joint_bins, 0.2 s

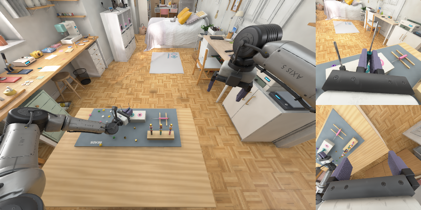R joints 112 5 -98 54 -69 98 -131, 624 -13 431, 0 0 -100, 0 -100 0, 94. L joints 63 75 -109 107 -55 -52 -41, 516 457 111, 100 3 -9, 3 -100 0, 11. Torso joints 373. Base. Camera 226 41 700, 56 35 -75, 53 -85 0

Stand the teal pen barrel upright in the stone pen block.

128 128 128 128 128 128 128 255 124 124 128 122 124 125 133 0 128 128 128 128
